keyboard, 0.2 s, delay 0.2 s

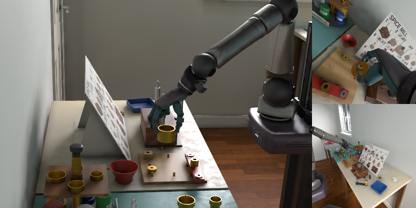R 60 668 1548, 0 100 0, -99 0 -13, 51, tips 15 12 124, 24 78 126, 6 78 126, -10 43 56, -22 42 51. Base. Camera 801, 1 35 94, 100 -4 0

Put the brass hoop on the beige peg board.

> f19 s1 x15 thumb 1 11 -3 index 0 -5 -1 middle 0 -6 -2
